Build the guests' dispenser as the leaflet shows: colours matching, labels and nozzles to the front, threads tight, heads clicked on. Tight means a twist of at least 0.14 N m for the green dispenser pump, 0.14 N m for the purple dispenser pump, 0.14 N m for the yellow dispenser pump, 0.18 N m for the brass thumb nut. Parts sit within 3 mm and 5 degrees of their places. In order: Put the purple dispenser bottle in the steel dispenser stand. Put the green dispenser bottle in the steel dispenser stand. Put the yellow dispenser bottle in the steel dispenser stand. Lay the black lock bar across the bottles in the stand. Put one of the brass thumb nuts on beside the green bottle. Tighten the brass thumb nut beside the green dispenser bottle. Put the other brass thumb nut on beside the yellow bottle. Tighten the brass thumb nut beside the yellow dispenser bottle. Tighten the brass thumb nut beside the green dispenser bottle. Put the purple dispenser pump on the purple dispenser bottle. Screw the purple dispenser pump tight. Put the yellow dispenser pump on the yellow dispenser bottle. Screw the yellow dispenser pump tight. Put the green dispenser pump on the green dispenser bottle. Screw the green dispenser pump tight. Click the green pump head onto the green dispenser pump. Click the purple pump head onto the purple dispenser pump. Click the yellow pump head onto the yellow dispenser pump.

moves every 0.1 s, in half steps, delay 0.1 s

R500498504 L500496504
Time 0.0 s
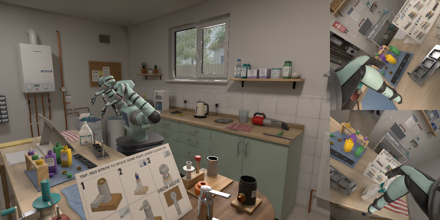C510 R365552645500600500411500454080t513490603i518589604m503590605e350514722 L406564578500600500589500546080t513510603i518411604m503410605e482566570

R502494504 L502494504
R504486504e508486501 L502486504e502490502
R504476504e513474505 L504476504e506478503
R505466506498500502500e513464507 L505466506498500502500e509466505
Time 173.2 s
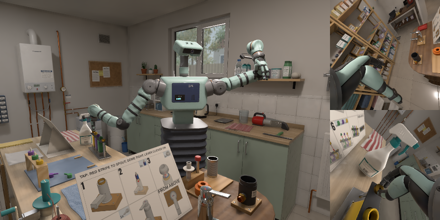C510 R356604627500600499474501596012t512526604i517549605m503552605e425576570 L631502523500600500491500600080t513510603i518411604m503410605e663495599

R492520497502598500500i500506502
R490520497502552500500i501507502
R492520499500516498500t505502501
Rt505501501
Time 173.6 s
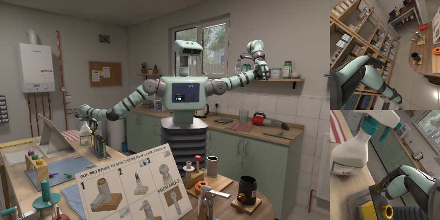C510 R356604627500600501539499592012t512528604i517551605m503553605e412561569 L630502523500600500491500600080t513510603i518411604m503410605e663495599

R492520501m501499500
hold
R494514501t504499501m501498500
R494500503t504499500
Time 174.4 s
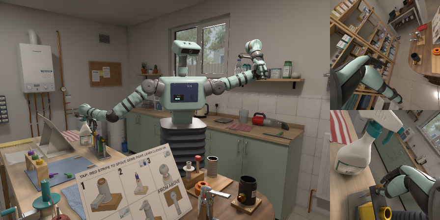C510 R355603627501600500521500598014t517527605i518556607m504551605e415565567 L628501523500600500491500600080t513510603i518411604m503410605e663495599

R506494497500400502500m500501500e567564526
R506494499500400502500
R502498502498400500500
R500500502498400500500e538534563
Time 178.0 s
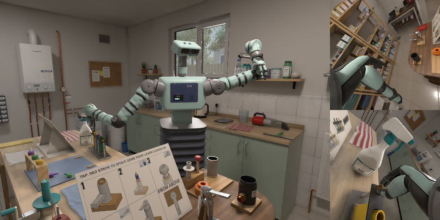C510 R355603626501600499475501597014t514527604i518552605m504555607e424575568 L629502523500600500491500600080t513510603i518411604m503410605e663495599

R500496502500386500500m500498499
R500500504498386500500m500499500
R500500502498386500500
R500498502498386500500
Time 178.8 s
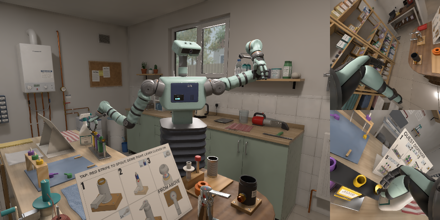C510 R356602626501600501410501457012t513527604i518552605m504552605e433582602 L629502523500600500491500600080t513510603i518411604m503410605e663495599

R498502502498404500500e466444580
R496516502498448500500
R496524500498504498500
R500520500500562498500t499500500
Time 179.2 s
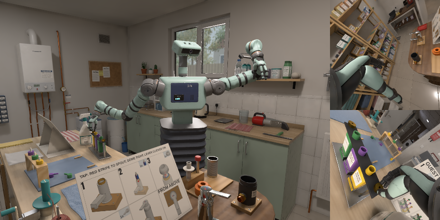C510 R356604627499600500455499411012t514527604i518551605m504552605e427572617 L629502524500600500491500600080t513510603i518411604m503410605e663495599

R498522500502602498500i500501501e553560443
R496522498500614496500e551558423
R496522498500616496500i500501501e540548414
R496522498500616498500i500502501e529536407
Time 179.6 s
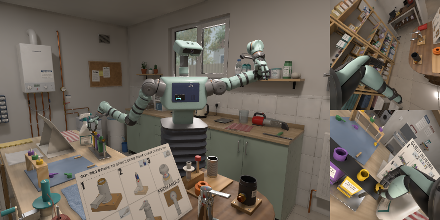C510 R356604627499600500411499455012t511526604i518550605m504552605e435581607 L631502523500600500491500600080t513510603i518411604m503410605e663495599

R496522498500618498500t502501500i500503501
R496520498500618498500i500504501
R494520499500616498500t503502500i500505501
R494520497502616498500
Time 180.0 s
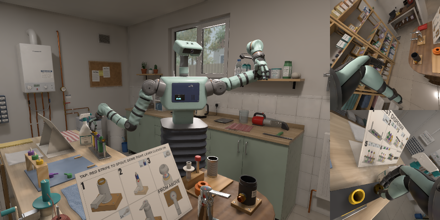C510 R356604627499600499409500541012t511526604i518550605m504552605e437585587 L630502523500600500491500600080t513510603i518411604m503410605e663495599

R494520497502616498500t504502501i500506502
R492520499502616498500t505502501e440448446
R492520501500618498500t506502501e430434467
R492520501500618498500t507502500i501506502e422422487
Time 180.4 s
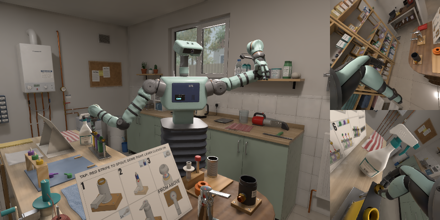C510 R356604627500600499473501596012t510526605i517550605m504552605e425576571 L631502523500600500491500600080t513510603i518411604m503410605e663495599

R490520501502598498500e432426507
R490520499502552498500t507501500i501507502
Rt507501500
Rt508500500
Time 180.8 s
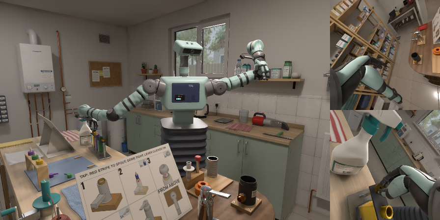C510 R356604627500600500538500592011t511528604i517551605m503553606e412561569 L630502523500600500491500600080t513510603i518411604m503410605e663495599

hold
R492514501t508499500m500498499
R496498500i501506502
R498488500500484500500
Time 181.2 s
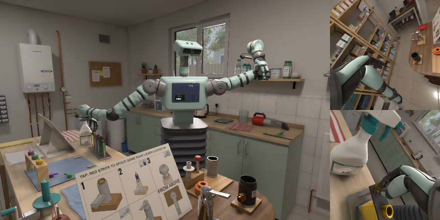C510 R356604627500600500538500592012t514528604i517552605m503553606e412561569 L631502523500600500491500600080t513510603i518411604m503410605e663495599

R498490502500444500500t499499500i501502500m500497499
R502492498500410500500t495499500i500496499
R506492495500396502500m500500501e574576515
R508492497500392502500t496500500i499496499m500501500e570568533
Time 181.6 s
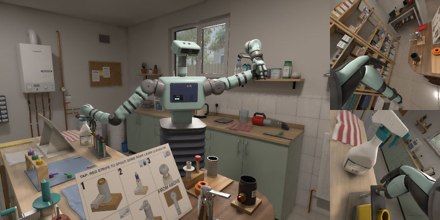C510 R355603627501600500500500600014t517527604i518556606m503551605e420570567 L628501523500600500491500600080t513510603i518411604m503410605e663495599

R506496501500392500500t498500500e559554546
R502498502498394500500
R498500502498394500500
R498500502498394500500e524518578
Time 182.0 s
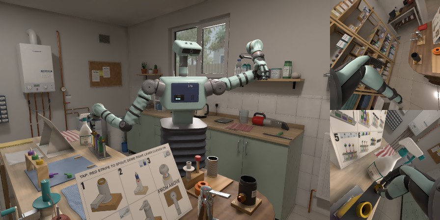C510 R356602626501600500427500568012t513527604i518552606m503552605e433582576 L630502523500600500491500600080t513510603i518411604m503410605e663495599

R500498502498394500500
R502496502496394500500
R502498502496394500500
R502496502498394500500e483472598
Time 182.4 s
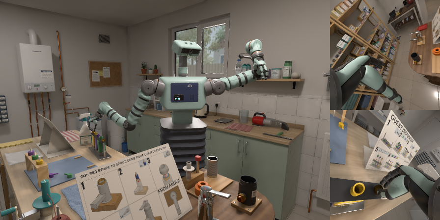C510 R356603626501600501400501493012t513527604i517552605m503552605e436584593 L629502523500600500491500600080t513510603i518411604m503410605e663495599

R502496502498392500500
R500504504496410500500
R496518504496454498500
R494524501498506498500
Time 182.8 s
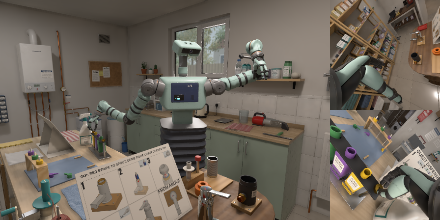C510 R356603626499600501433500425012t513527604i517552605m503552605e431577612 L629502524500600500491500600080t513510603i518411604m503410605e663495599

R498522498500562498500m500501501e528534459
R498522498500600498500e541550430
R496522498500614496500m500502502e540546416
R494522499500616496500e527534409
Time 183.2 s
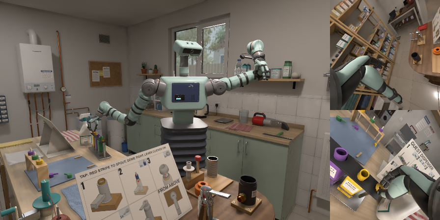C510 R356604627499600500411499454011t512527604i518551605m503551604e434581605 L631502523500600500491500600080t513510603i518411604m503410605e663495599

R494522499500616498500i500502501e515520404
R496522498500616498500m500504503e501506403
R494520497500618498500i500504501e485490409
R494522497500618498500m500505503
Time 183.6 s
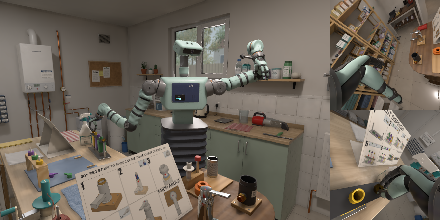C510 R356604627499600499408499539011t512526604i518549605m503550604e436585585 L630502523500600500491500600080t513510603i518411604m503410605e663495599

R494522499500616498500t503502500i501505501
R494520499500616498500t504502501i500501500m500506504
R494520497500616498500t505503501i500499500m500507505e432436466
R494514497502598498500
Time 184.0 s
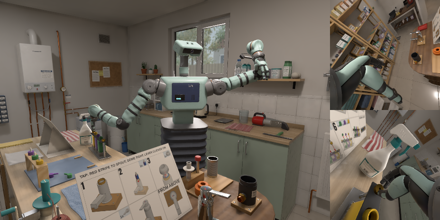C510 R356604627500600499472501596013t510526604i518554606m504550604e425575569 L630502523500600500491500600080t513510603i518411604m503410605e663495599

R496498496502554500500t506502500m500507505
R496490496500500500500m500507504
R498492498500448500500t500500499
R502494500500416502500t498499500m500500499
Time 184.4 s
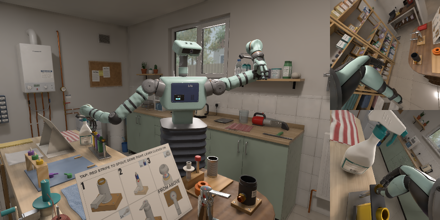C510 R355603626501600500511500599013t515528605i518552606m504555608e417567567 L629502523500600500491500600080t513510603i518411604m503410605e663495599

R508492499500404502500m500496498e563560528
R508492499500400502500m500495497e556554543
R504496502498400500500e545542552
R502498502498400500500
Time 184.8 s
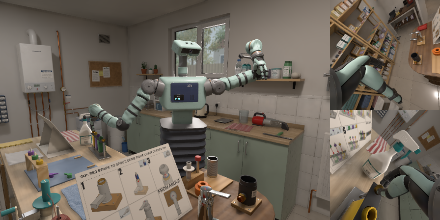C510 R356602626500600500444500583013t513527605i518552606m504554606e430580572 L629502523500600500491500600080t513510603i518411604m503410605e663495599

R500498502498400500500
R498500502498402500500
R500500502498402500500
R502496502498400500500e494490585
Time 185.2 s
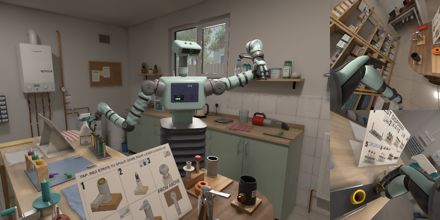C510 R356603626501600501402501521012t513527605i518552606m504552605e435584586 L629502523500600500491500600080t513510603i518411604m503410605e663495599

R502494502498400500500e494482601
R500502502496416500500
R498518504496456500500
R496524500498504500500
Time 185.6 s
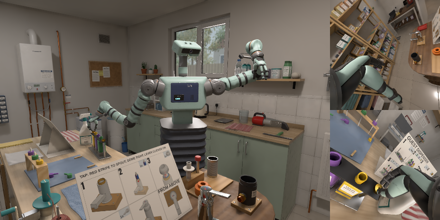C510 R356603626500600501413501452012t513527605i518552606m504552605e434581604 L629502523500600500491500600080t513510603i518411604m503410605e663495599

R498522496500554498500
R496522496500588498500t499499500e526528433
R492522497498600498500i500499500e518524418
R492524499498602498500t501498500e510514417
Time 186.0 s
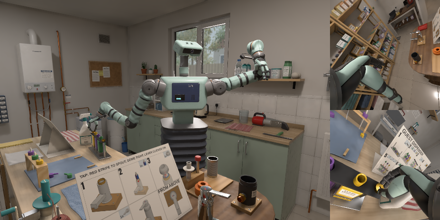C510 R356604627499600500402500481011t511528604i518552606m504552605e436584598 L631502523500600500491500600080t513510603i518411604m503410605e663495599

R492524499500602498500
R492524501502602498500t504499501
R494522501502602498500t506499501i500501500
R494522501502602500500i500502500
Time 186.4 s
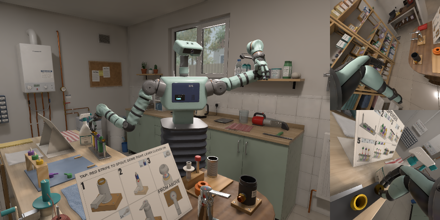C510 R356604627500600499416500554012t508526603i518550605m504552605e434584581 L630502523500600500491500600080t513510603i518411604m503410605e663495599

R494522501502602500500t508499501
R494522499502602498500t510499502i500502500e450452463
R492522499502602498500t513499502e442444480
R490520499502586500500t515498502
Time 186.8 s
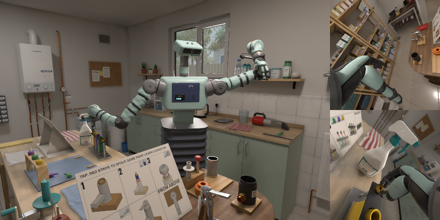C510 R356605627500600499477501597012t505528603i518552605m504552605e423574569 L631502523500600500491500600080t513510603i518411604m503410605e663495599

R490520497502546502500
Rt519496503i499499500
R488518499502504500500t520496503
Rt522495503
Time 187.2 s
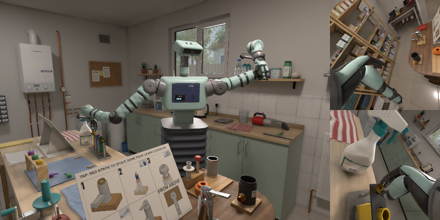C510 R356605627500600499515501599011t503530602i518553605m504552605e416567567 L631502523500600500491500600080t513510603i518411604m503410605e663495599

Rt524495502
R490514497t525490502i500503501m500504500
R492498497t527484501i500509500m500509500
R494488499500486502500t524483499i500510500
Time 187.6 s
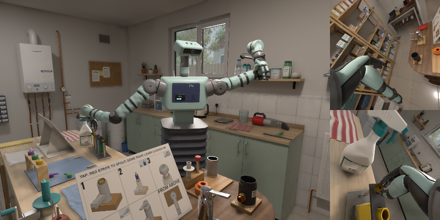C510 R356604627501600500516500599012t509528604i517554605m504553605e416566567 L631502523500600500491500600080t513510603i518411604m503410605e663495599

R498488500500442500500t503490499i500506499
R504490498500404500500t490499500i501501500e565564512
R508492497500392502500t486503501e568566534
R510492499500390502500t490503500e559554548
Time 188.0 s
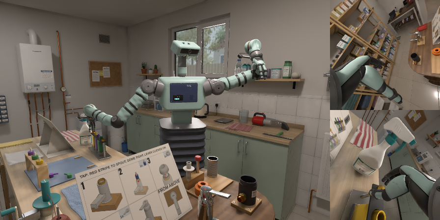C510 R355604626501600499475501597035t526514604i517562605m504561605e424574567 L628501523500600500491500600080t513510603i518411604m503410605e663495599

R506494501498388502500t492502500e544542560
R500498502498388502500
R498500502498390500500t497501500
R496500502498388500500
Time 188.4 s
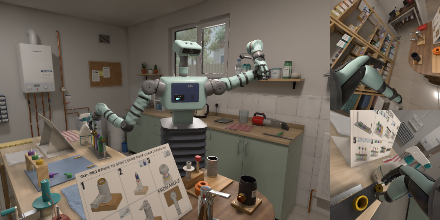C510 R356602626500600501410500545032t514517605i518561606m504561605e434584580 L630502523500600500491500600080t513510603i518411604m503410605e663495599

R498504502498388500500e503494608
R502506502498406500500
R504510502496450500500
R502514500
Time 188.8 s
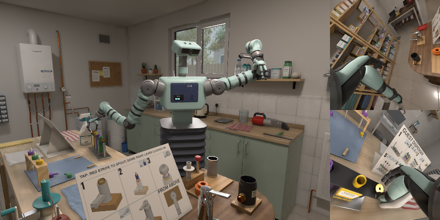C510 R356604626500600502406501466031t513517605i518561606m504561605e435583599 L629502523500600500491500600080t513510603i518411604m503410605e663495599

R502514496
R500510496
hold
hold
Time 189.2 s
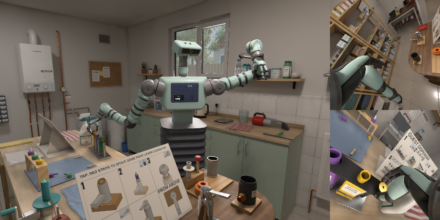C510 R356607626500600500408500461031t513517605i518561606m504561605e435583601 L629502523500600500491500600080t513510603i518411604m503410605e663495599

hold
R500500498t500502500i500498500m500499500
Rt500505500i500494500m500495500
Rt500505500
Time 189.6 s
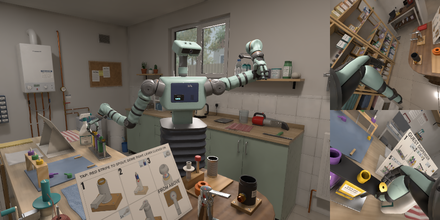C510 R356607626500600500408500461030t513518605i518560606m504561605e435583601 L629502523500600500491500600080t513510603i518411604m503410605e663495599

Rt500501500i500494500
Ri499499499m500496500
Rm500496500
Rm500496500
R502500498500504500500m500496501
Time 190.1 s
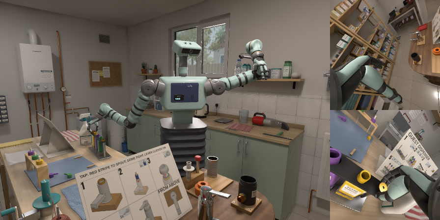C510 R356607626500600500408500461025t513518605i518557605m504554605e435583601 L629502523500600500491500600080t513510603i518411604m503410605e663495599

R500500498500530500500t501508499i500497500m500499500
R500500498500558498500t502520495i500490498m500496498
R500500498500568498500t504531489i500483494m500492496
R498500496502566500500t506533487i499483493m500491496e506508443
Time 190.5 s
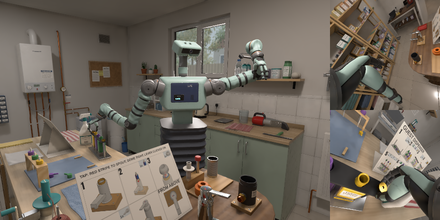C510 R356607626500600500402500482023t510519605i517555605m504554605e437585597 L629502524500600500491500600080t513510603i518411604m503410605e663495599

R498500496502542500500t508534487i499482493m500489496
Rt512533487
R498498498500504500500
Rt515534487i498485494
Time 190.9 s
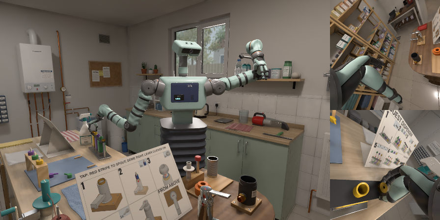C510 R356607626501600500401500513020t502520604i519552604m503553604e438586589 L629502523500600500491500600080t513510603i518411604m503410605e663495599

Rt512526492i498489496m501492497
Rt504509499i499496499m500497499
Rt500499500i500501500m500501500
Rt500499500i500501500
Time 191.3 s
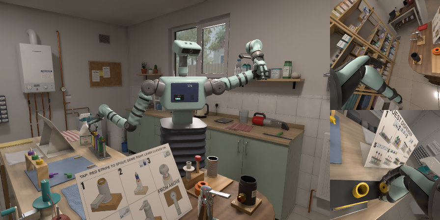C510 R356607626500600500401500513020t502520604i520552604m503553604e437586589 L629502524500600500491500600080t513510603i518411604m503410605e663495599

Rt500498500i500502500m500502500
Rt501497500i500503500m500503500
Rt502494499i500507500m500507500
Rt506496501i500509501m500508501
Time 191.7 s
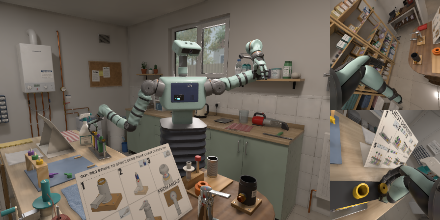C510 R356607626500600500401500514024t502518604i520554604m503555604e437586589 L629502523500600500491500600080t513510603i518411604m503410605e663495599

Rt508499501i499507501m500507501
Rt507502501i499505501m500506501
R500498498500494500500t505503500i498502500m500501500
R500498498500468500500t506504500i499499500m500498500
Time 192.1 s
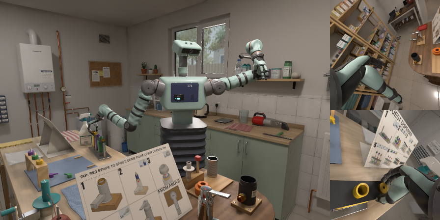C510 R356607626500600500401500514037t508513605i519562605m503564605e438586589 L629502523500600500491500600080t513510603i518411604m503410605e663495599

R500496498500438500500t506505500
R500496500500426500500t505505500
R500496498498428500500m501498499
R502494498498456500500t500506499i500497500m501497499e485486530
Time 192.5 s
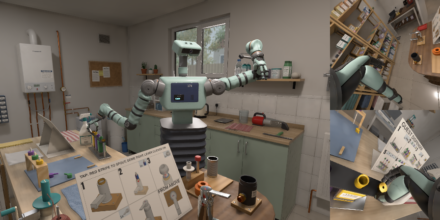C510 R356607626501600501403501475034t513516605i518561605m502564606e436584598 L629502523500600500491500600080t513510603i518411604m503410605e663495599

Rt499508498i499495499m501496499
R502496496500498500500t498498500i500501500m500499500
hold
Rt499497501i500499501m500499501
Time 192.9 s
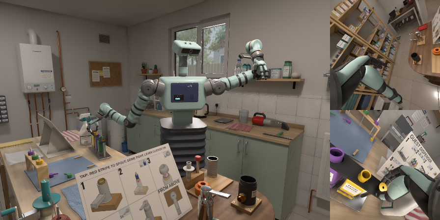C510 R356607626500600500410500456026t513520604i518558605m504560605e435583602 L629502523500600500491500600080t513510603i518411604m503410605e663495599

Rt500499500i500496500m500496500
R498498498i500495500
Ri500494500m500495500
R500496498m500495500
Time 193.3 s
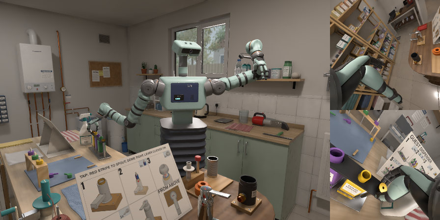C510 R356607626500600500410500456027t513517604i518557605m503558605e435582602 L629502523500600500491500600080t513510603i518411604m503410605e663495599

Ri500495500
Ri500496500m500495500
Ri500499500m500495500
R502498498500506500500t500506499i500495498m500498499
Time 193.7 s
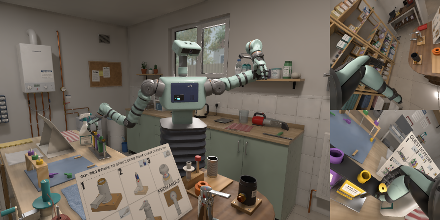C510 R356607626500600500410500456023t513517604i518553606m503553606e434582602 L629502523500600500491500600080t513510603i518411604m503410605e663495599

R502498500500530500500t501518496i499488495m500496497
R502498500500556500500t503528490i499482492m500492495
R502496498500568500500t503529489i499481491m500490495e513516445
R500496498502564502500i499480492m501488496
